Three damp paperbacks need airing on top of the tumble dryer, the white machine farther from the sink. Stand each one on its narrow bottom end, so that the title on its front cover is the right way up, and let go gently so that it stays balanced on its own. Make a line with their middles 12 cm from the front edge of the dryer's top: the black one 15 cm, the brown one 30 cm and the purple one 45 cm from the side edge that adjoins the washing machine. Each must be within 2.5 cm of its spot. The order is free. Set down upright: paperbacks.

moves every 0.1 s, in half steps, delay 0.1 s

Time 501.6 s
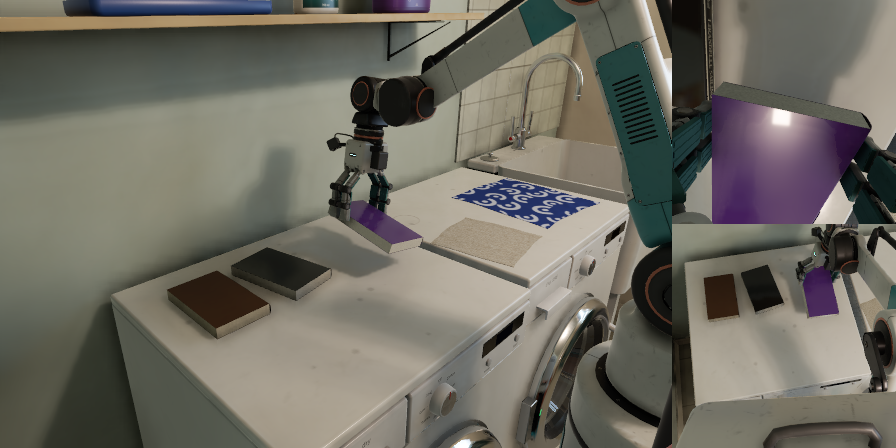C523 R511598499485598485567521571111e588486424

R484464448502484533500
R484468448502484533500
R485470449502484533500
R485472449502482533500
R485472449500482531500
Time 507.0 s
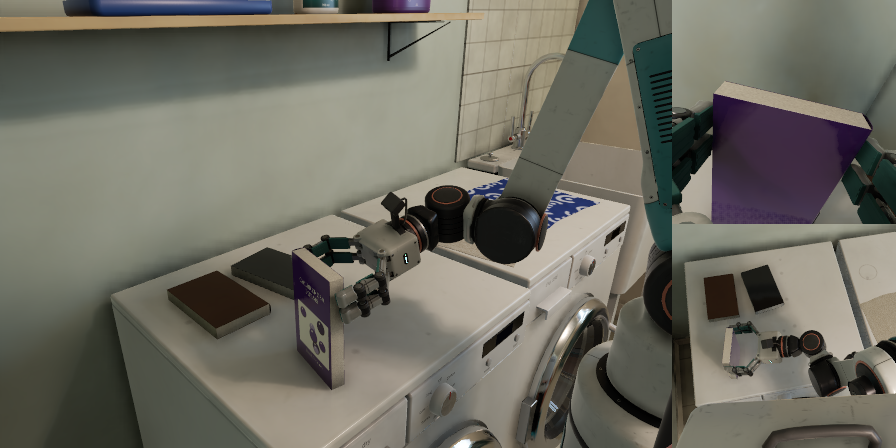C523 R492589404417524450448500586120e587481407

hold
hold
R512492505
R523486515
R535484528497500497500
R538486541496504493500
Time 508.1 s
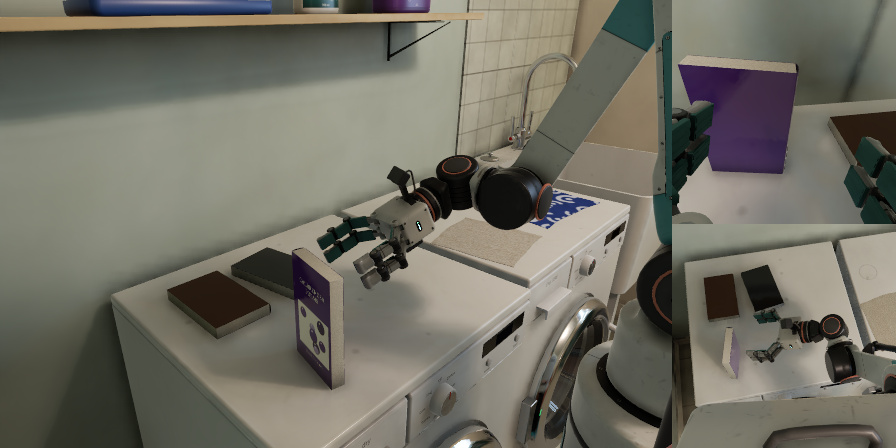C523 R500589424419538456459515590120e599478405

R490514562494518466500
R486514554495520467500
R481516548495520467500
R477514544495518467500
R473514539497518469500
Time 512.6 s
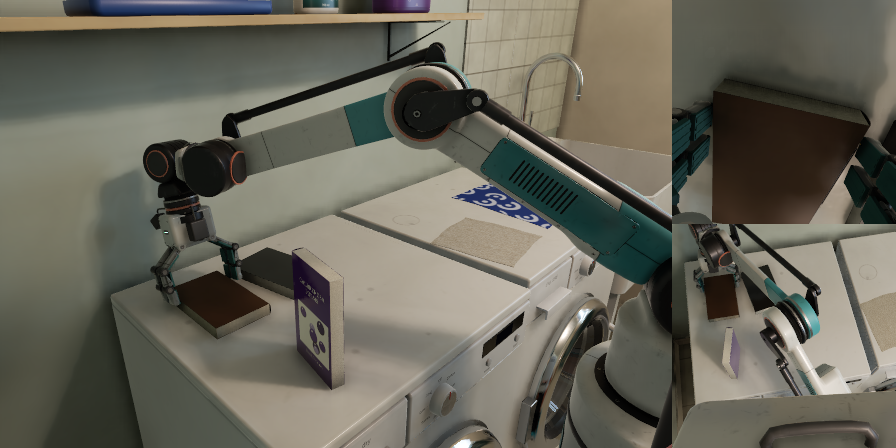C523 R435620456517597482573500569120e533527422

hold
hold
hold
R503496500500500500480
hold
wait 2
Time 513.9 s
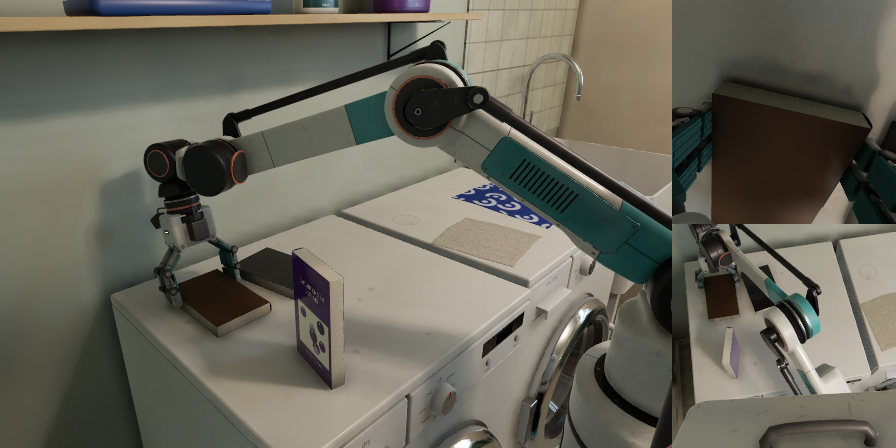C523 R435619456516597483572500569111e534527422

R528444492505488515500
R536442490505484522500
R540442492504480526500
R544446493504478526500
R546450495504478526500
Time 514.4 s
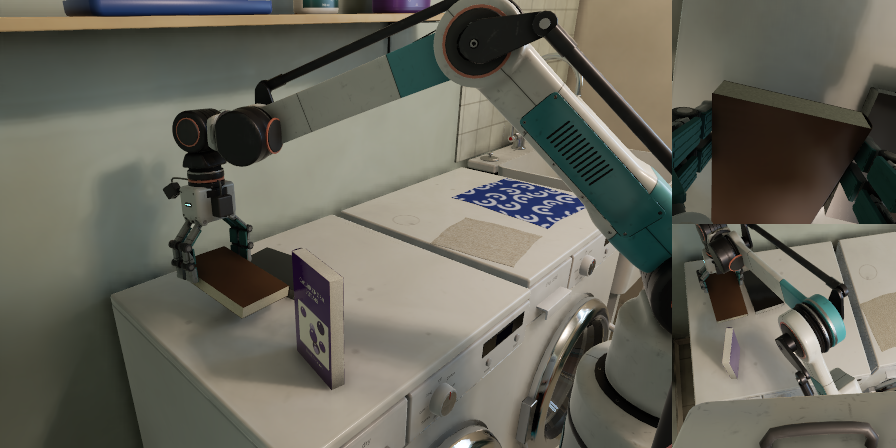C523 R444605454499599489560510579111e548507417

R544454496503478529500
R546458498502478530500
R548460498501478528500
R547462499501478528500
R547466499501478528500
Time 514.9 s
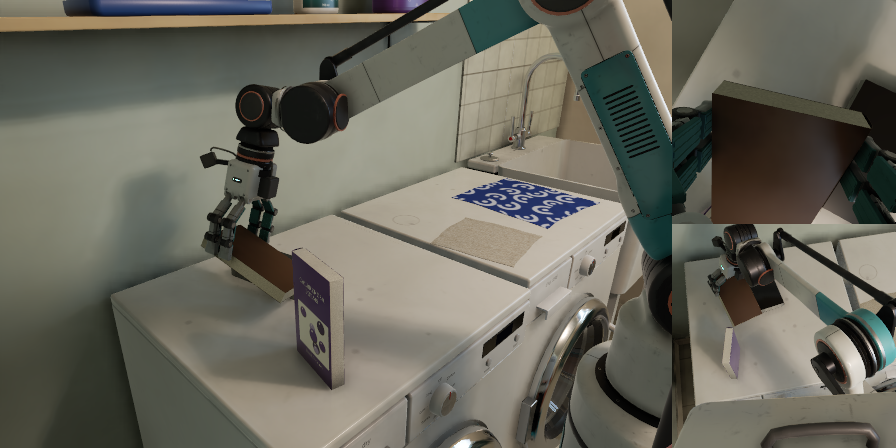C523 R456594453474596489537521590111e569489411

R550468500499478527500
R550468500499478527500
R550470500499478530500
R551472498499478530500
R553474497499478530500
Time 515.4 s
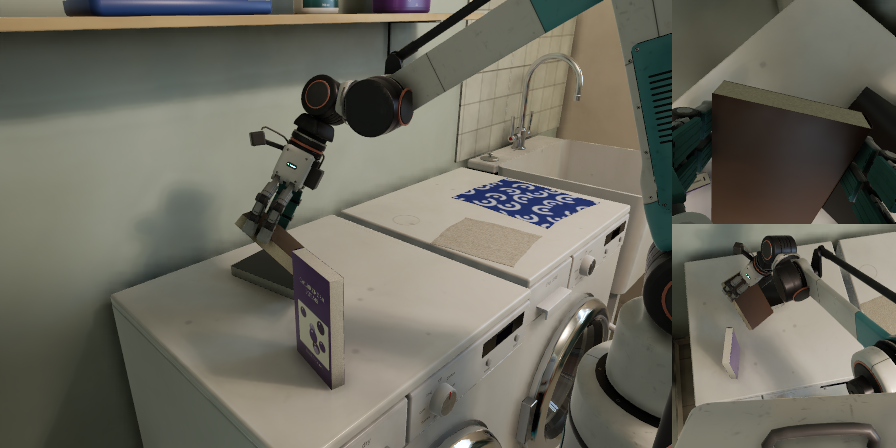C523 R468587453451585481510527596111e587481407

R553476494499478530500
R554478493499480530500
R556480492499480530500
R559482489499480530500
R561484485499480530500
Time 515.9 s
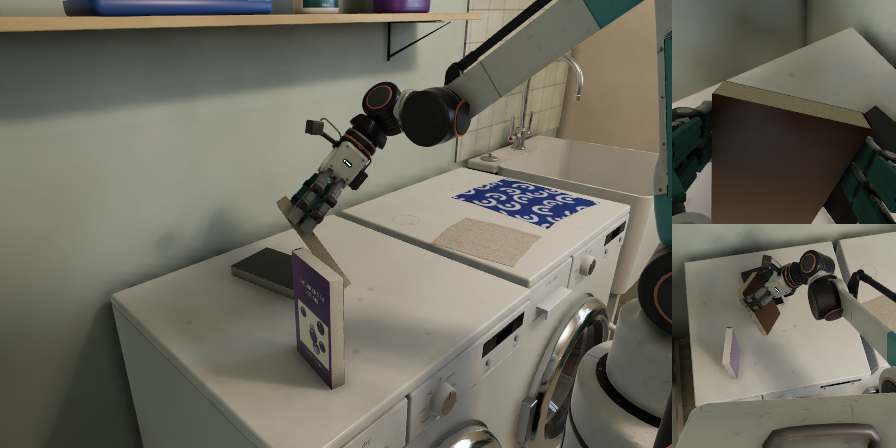C523 R483581451433568469483526595111e599478403

R562484481499480530500
R564488477500480531500
R566492472500482531500
R569496464500484531500
R571500457500484531500
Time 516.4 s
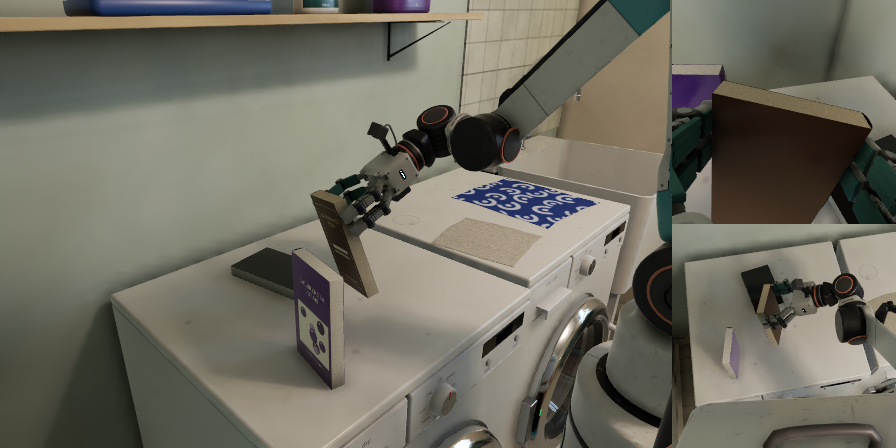C523 R500579445422546457460516590111e604477403

R567506453502486530500
R562510452501490526500
R550512457501492520500
R540514463502494514500
R525516474502496509500
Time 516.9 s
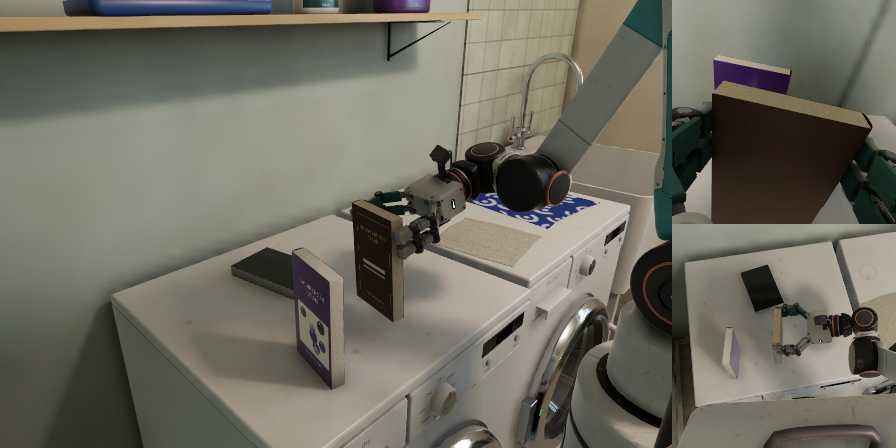C523 R516581433417527450449503586111e605477406

R514514483
R509508492
R506500498500500500500
hold
hold
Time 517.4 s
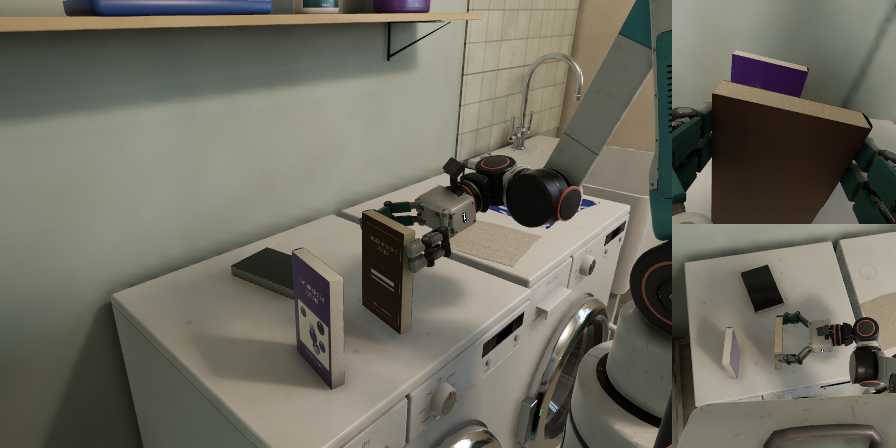C523 R519584430417525450448500586111e603478410

R502498499
R502502499
R500506500
R500508500500498503500
R502506499
R503506500
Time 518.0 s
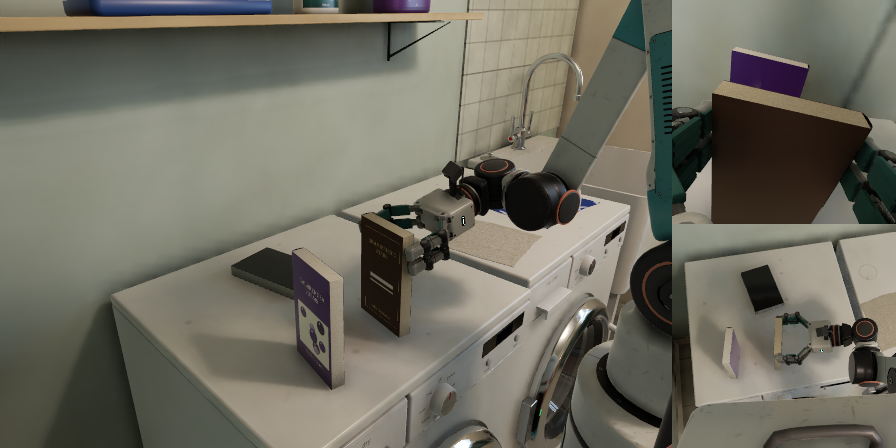C523 R519586430417524449448500585111e601479413

R503506500
R502508499
R503506497
R503504500
R503504500
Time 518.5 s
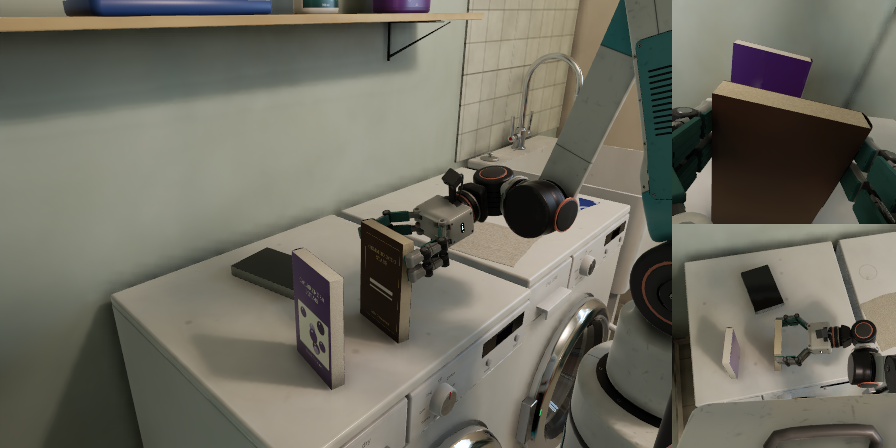C523 R519588429417524449448500585111e599481417

R502504499
R502496499
hold
hold
hold
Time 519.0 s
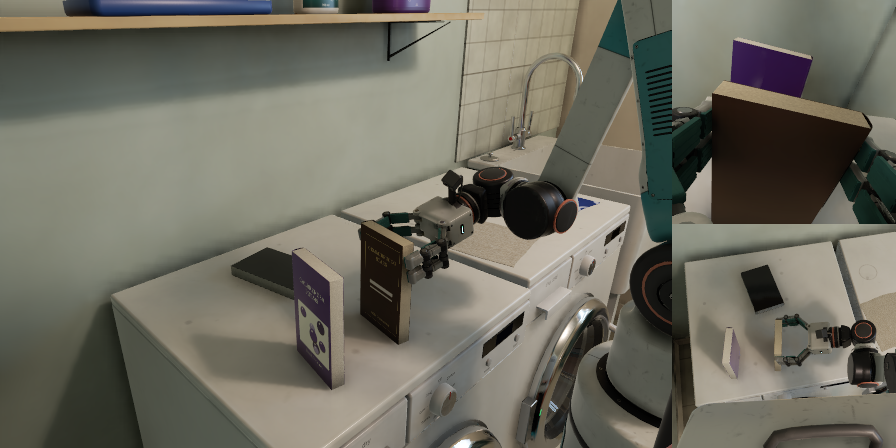C523 R519589430417524449448500585111e598481418

hold
hold
R503498500500500500510
hold
hold
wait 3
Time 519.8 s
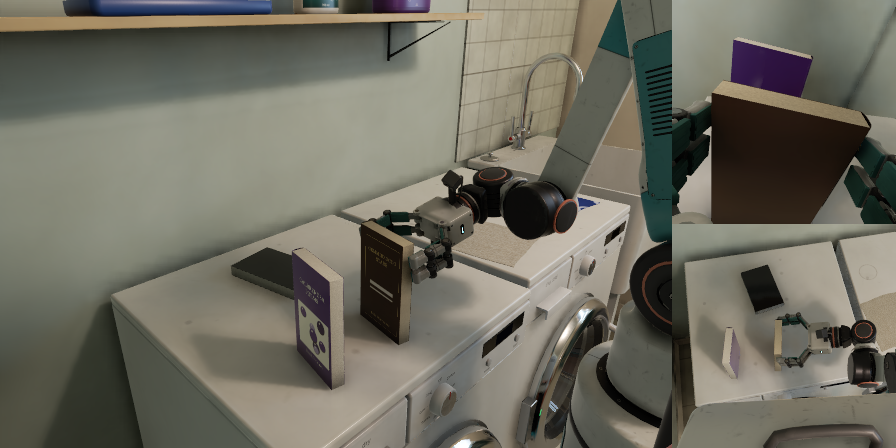C523 R519589430417524449448500585120e598481418

hold
hold
hold
R511492504
R523488512
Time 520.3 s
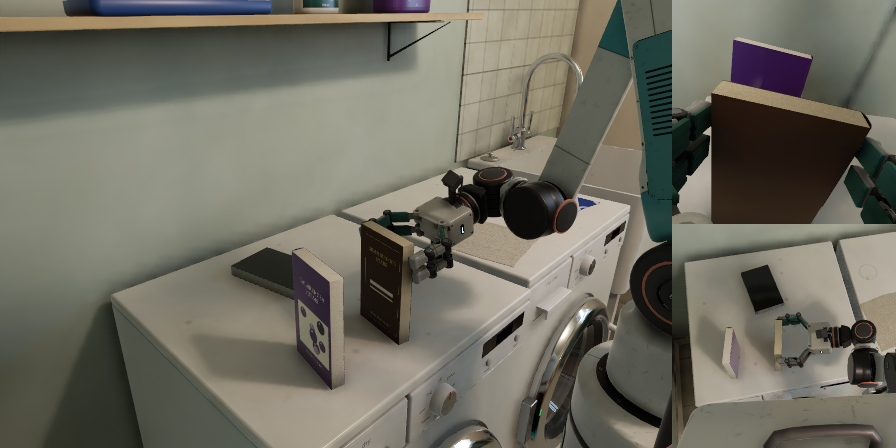C523 R519589430417524449448500585120e598481418

R534484524500502497500
R535486538499504493500
R528494555497506484500
R516506571495510475500
R507512576494514471500
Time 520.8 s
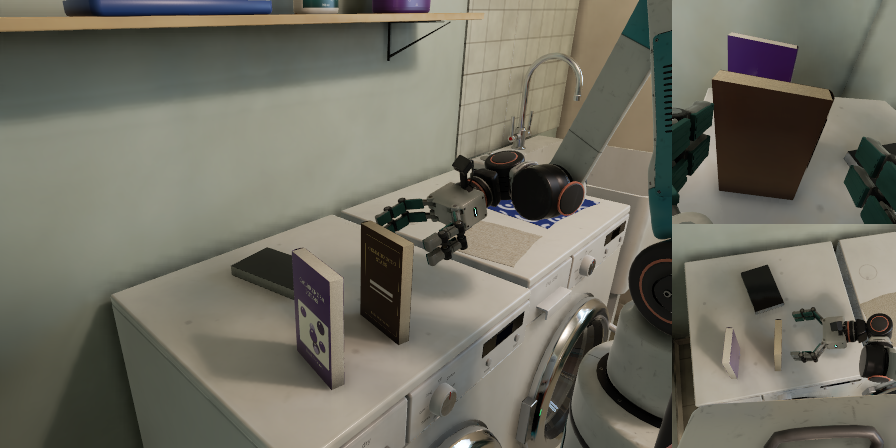C523 R527587440418530452451506587120e604479414

R502514572497516469500
R496514566497516466500
R491514560495516467500
R484514556497516469500
R480514551498516467500
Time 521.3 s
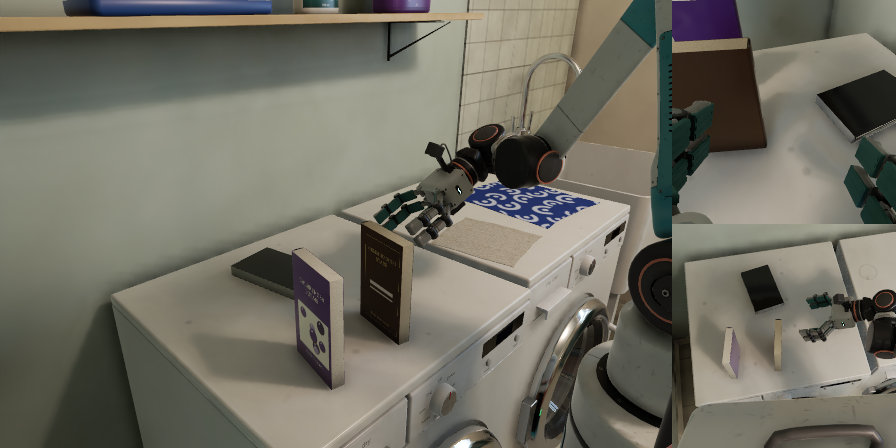C523 R526591459424552461468523592120e606478412

R478512545500516466500
R474512538501516467500
R470512533500518469500
R468512530500518469500
R467512526501516467500
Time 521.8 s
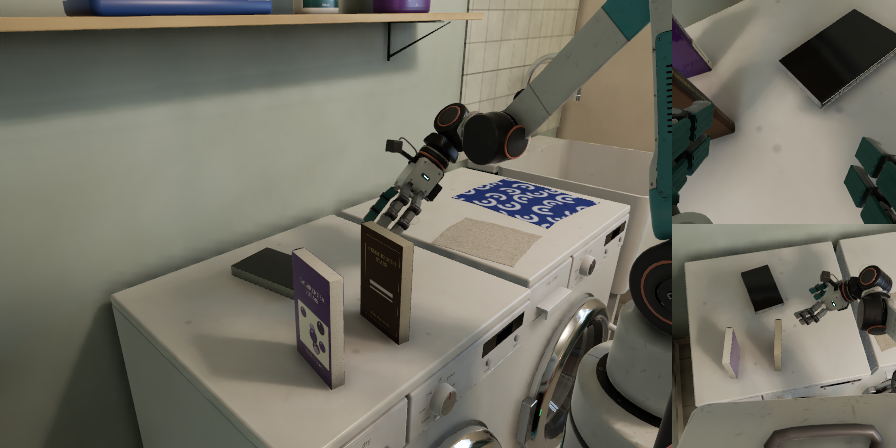C523 R518596471439573470491532594120e603478411

R463512521502516469500
R461512515502516469500
R459510514502516469500
R457508511502518469500
R454510505501518470500
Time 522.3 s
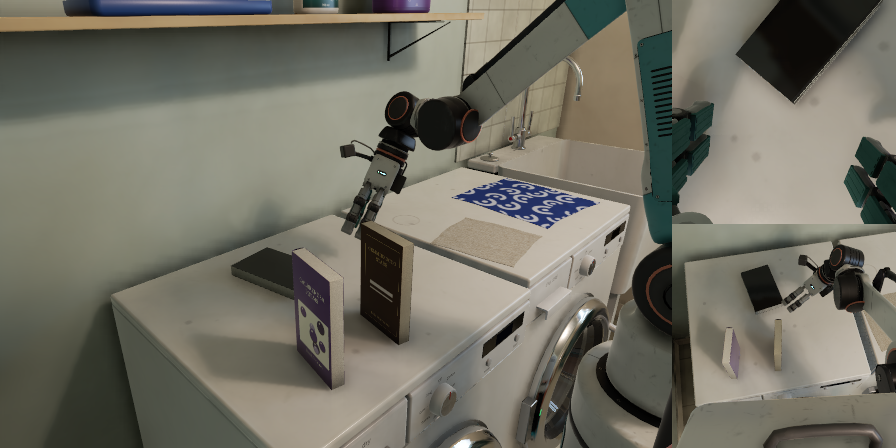C523 R507599476460589478515530594120e596480413

R453510501501516470500
R453508501502516469500
R451508498502516469500
R449508496502516469500
R449508493502516469500
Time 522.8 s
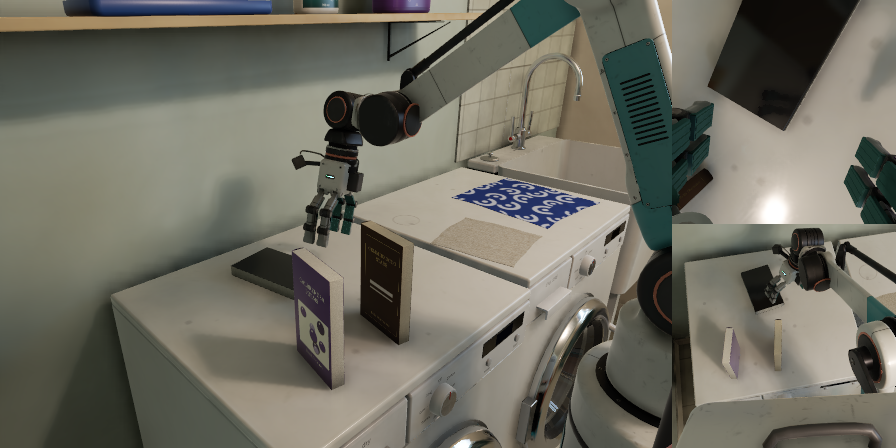C523 R493603476486598484538520590120e583485417

R448508492501516470500
R451508489501516473500
R456508488502514475500
R462506490502512477500
R469504492500510482500
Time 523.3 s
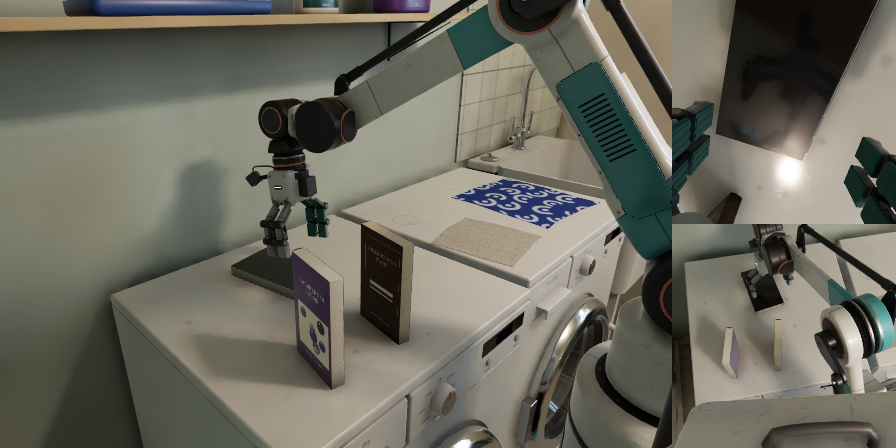C523 R479606474511598486555506583120e566495422

R476506494501506486500
R482506494501504492500
hold
R502500499500502500500
R503498500
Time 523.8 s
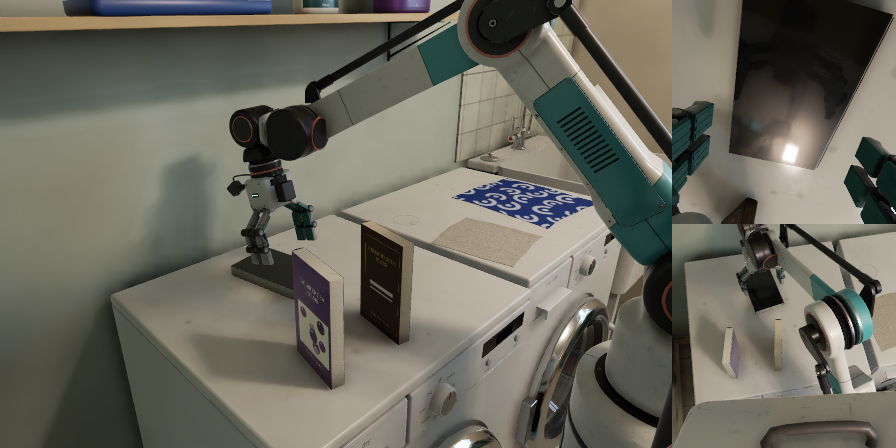C523 R474608472520597486559500580120e557501424

R503498500500500500500
R501498502
R495500507
R488504510
R482510516
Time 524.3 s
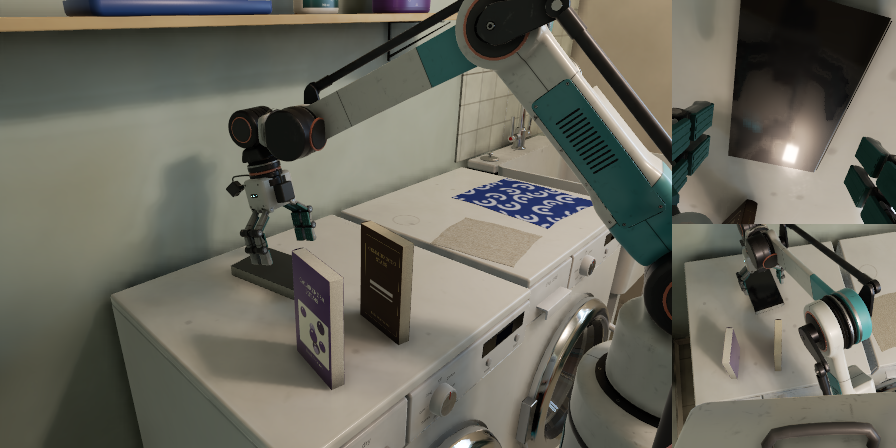C523 R473608473520597486560500580120e556502424

R477514520
R476520521
R476524521
R479524518
R486524515
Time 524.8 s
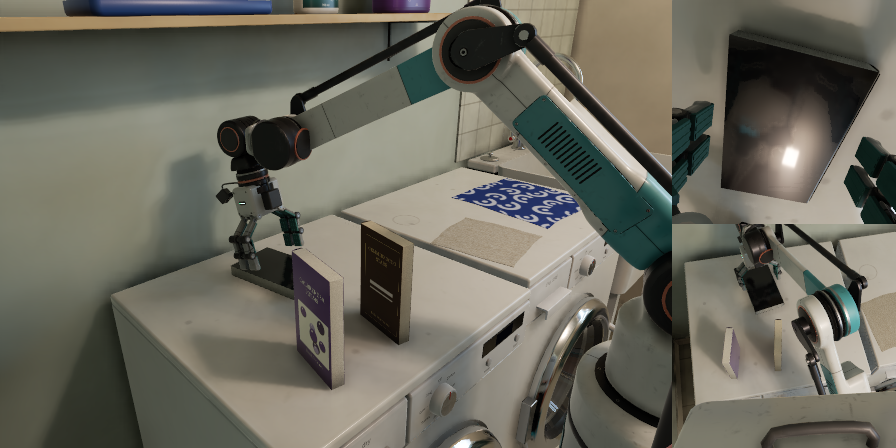C523 R466614479520597486560500580120e550510428

R492520509
R494518505
R495514504
R500508503
R503502500
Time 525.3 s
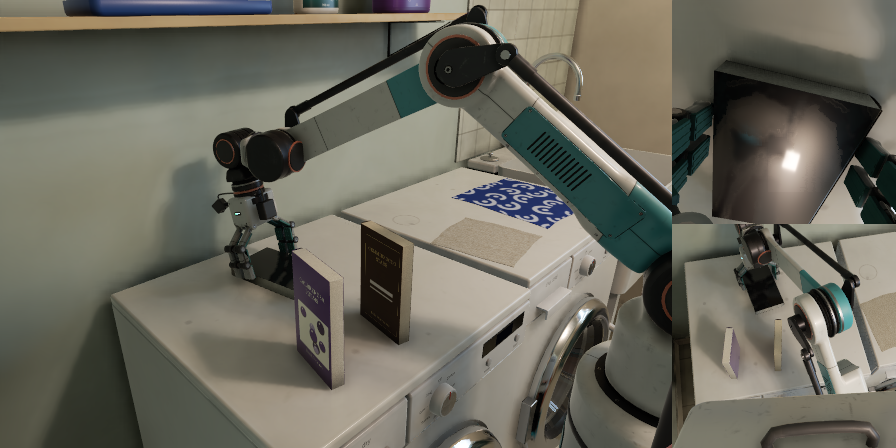C523 R463620481520597486560500580120e547515431

hold
hold
hold
R503496500500500500480
hold
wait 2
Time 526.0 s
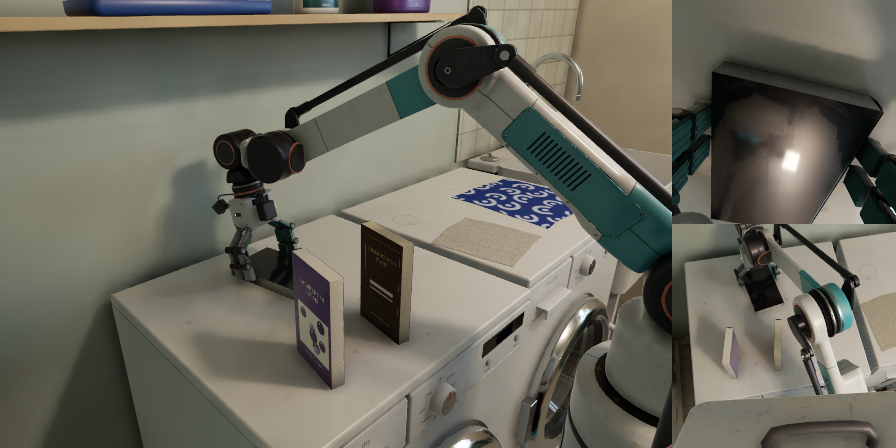C523 R463621481520597486560500580115e546516431

hold
hold
R503490500
R506476500500498503500
R516460500499494508500
R530450498499490514500
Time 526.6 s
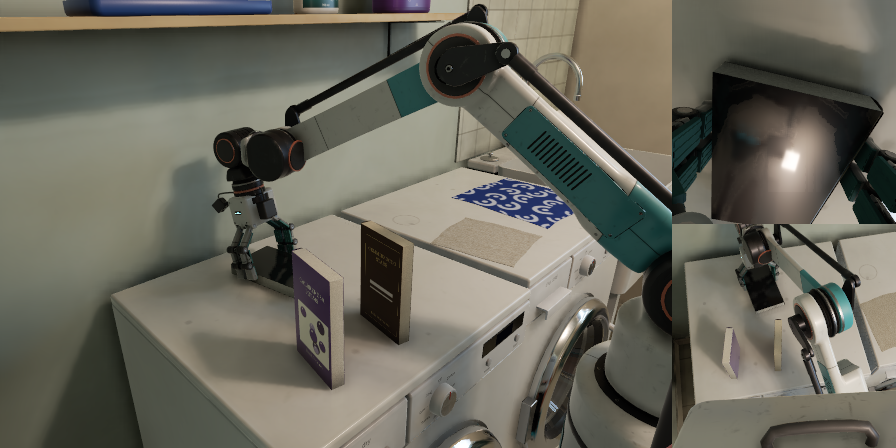C523 R463619481519597486559500581111e547514430

R543446498498486520500
R551446498498484525500
R557448499498482528500
R560452496499482530500
R560456493500482531500
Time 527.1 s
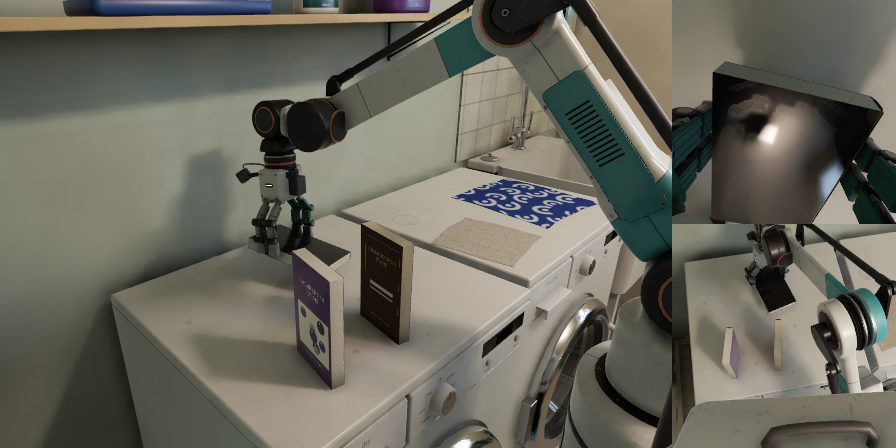C523 R475606480500599486546512588111e565497425

R562458492500482531500
R562460492498482531500
R563464491498482531500
R562466489500482531500
R562466486502482533500
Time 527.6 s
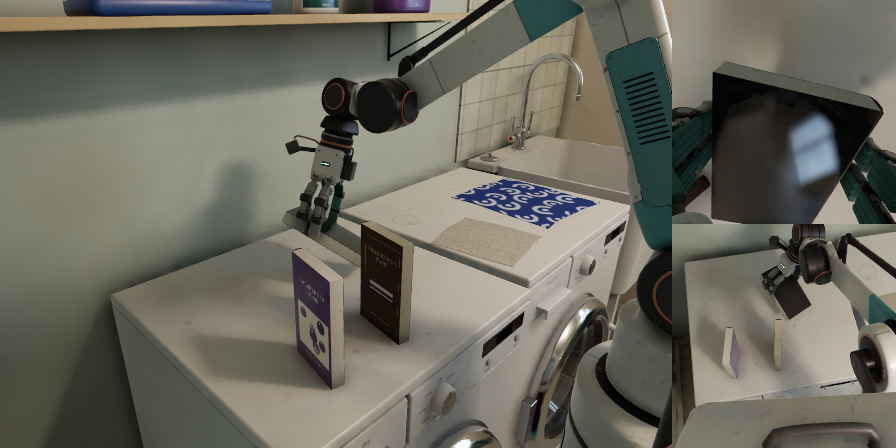C523 R491595478473595484524523594111e587483416

R562468486499482533500
R564472485499484533500
R562474484500484531500
R560474480500482531500
R558478479499482533500
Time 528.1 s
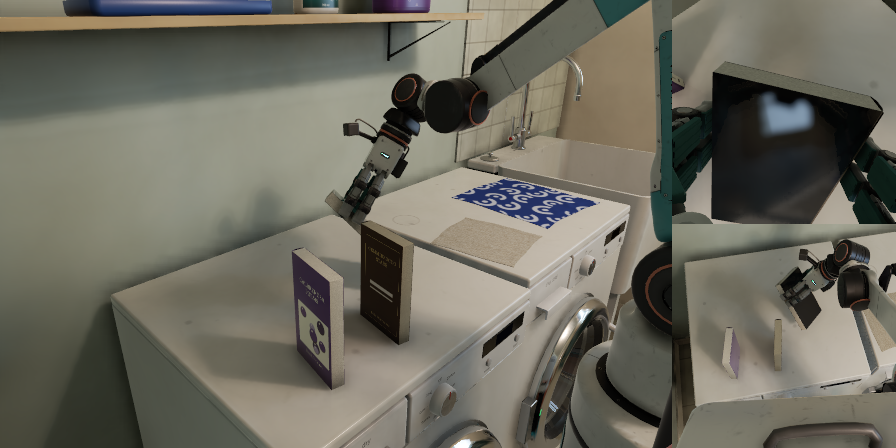C523 R508588474447582478500526597111e603478406

R558482479499484533500
R560484478502484533500
R560486475502484533500
R559488473500482531500
R556492473500482531500
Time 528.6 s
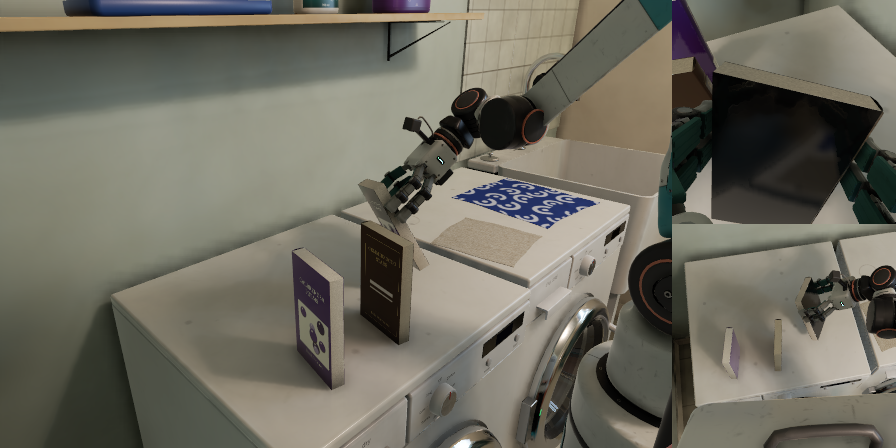C523 R524583468428562469477521595111e609476403

R556496473499482533500
R555500472499482533500
R550502473501482528500
R545506472501484526500
R537510476501486523500
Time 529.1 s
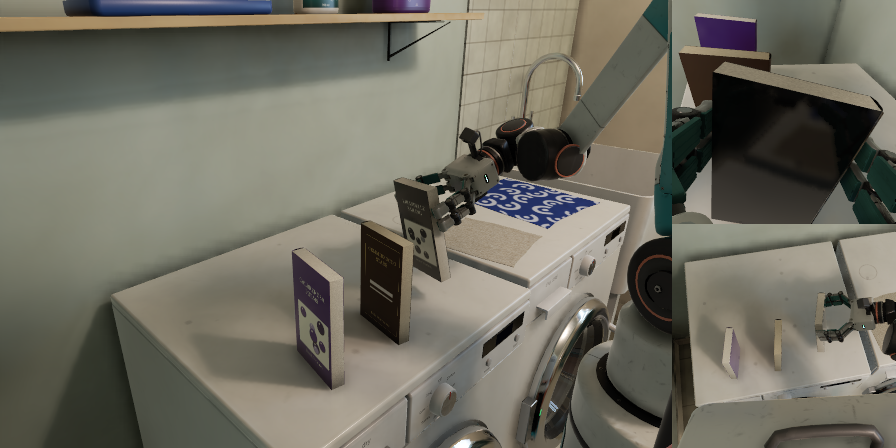C523 R538583461418538457457509590111e610478412

R531512481500488518500
R524516485500490513500
R515516487499494508500
R508512491
R505506496500498500500
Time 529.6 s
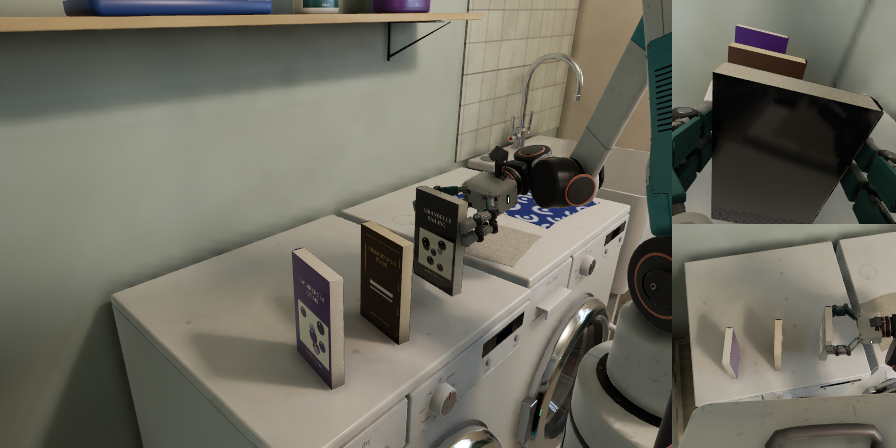C523 R546587456417525450449501586111e610482425

hold
hold
hold
hold
R502498499501500502500
R502500499
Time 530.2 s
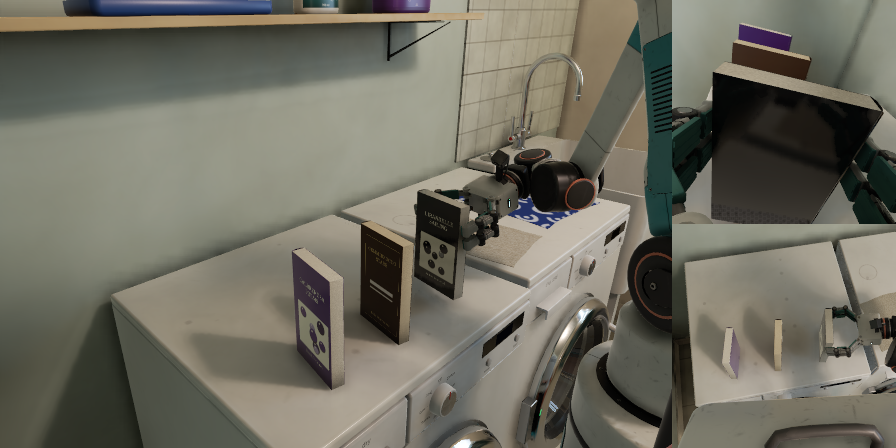C523 R546588455417525450448500585111e610483427

R499504498
R499506498
R500508497
R502506496
R502506499
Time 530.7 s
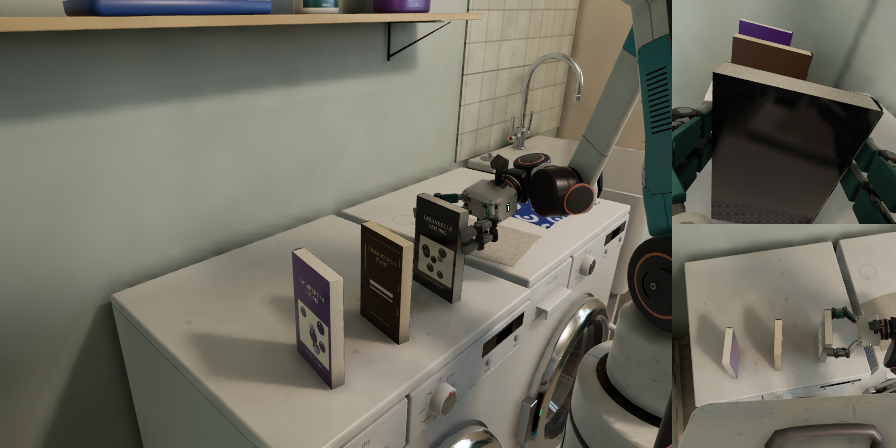C523 R546590455417524450448500586111e609484429

R502506499
R502506499
R502506499
R502504499
R502502499
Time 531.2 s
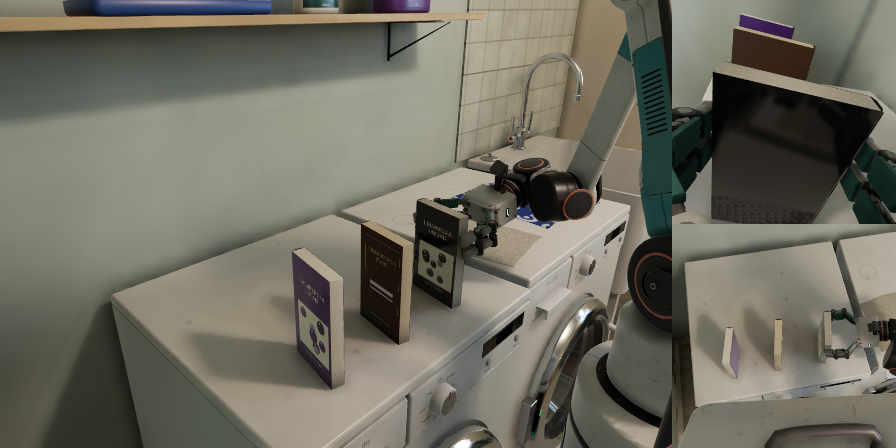C523 R546593455417524450448500586111e609485432

R500502497
R502498499
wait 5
R500498497500500500510
hold
hold
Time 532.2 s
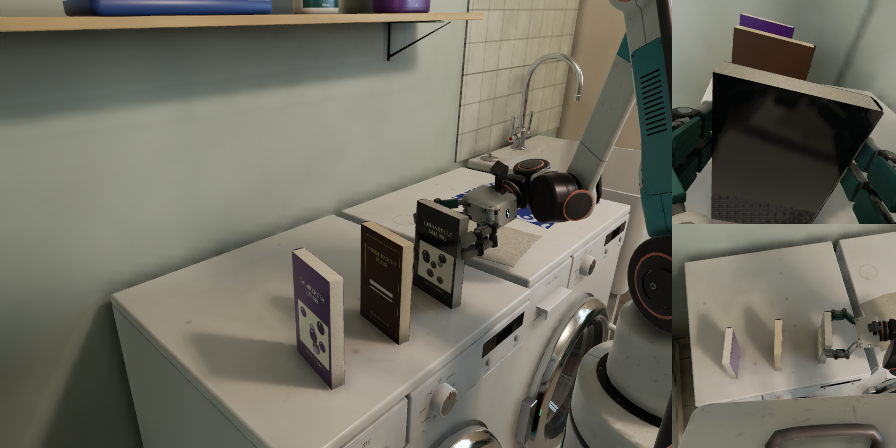C523 R546593455417524450448500585112e608486433

hold
hold
R507494502
R516490507
R527482516
R534472521501502502500
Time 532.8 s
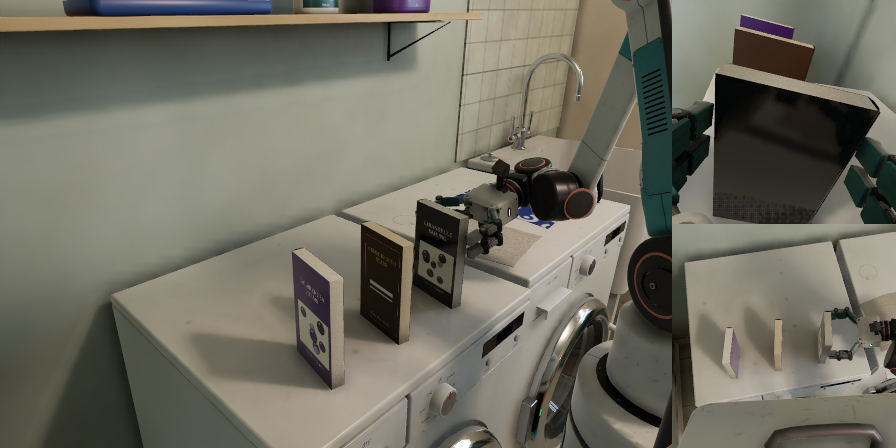C523 R548592456417524450448500585120e609485432

R534454521503508500500
R531434518502512499500
R527426513500514500500
R525428510498512501500
R519434510497510503500
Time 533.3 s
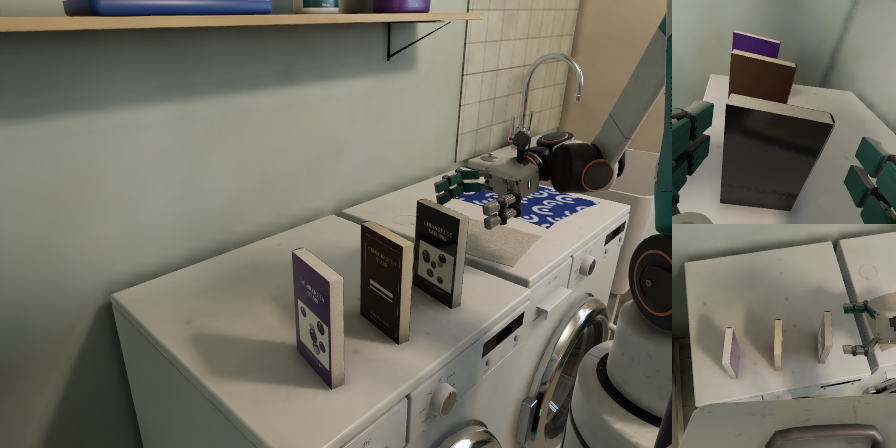C523 R557578462414525457455499589120e615479416

R515444508498510504500
R512456505500510503500
R508466503500508500500
R504478502
hold
